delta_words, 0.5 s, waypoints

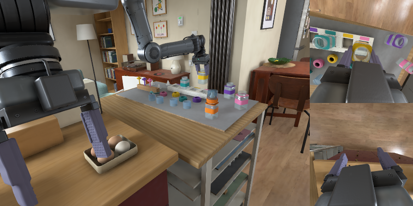R -122 157 185, 23 94 -25, -55 -9 -83, 94. L 296 269 1157, 21 96 20, 69 -1 -72, 51. Base. Camera 436, -3 37 93, 100 7 0

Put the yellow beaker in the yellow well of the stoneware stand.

R right 0 L left 47 down 34 away 44 tipaway 1 close 5 B500500500
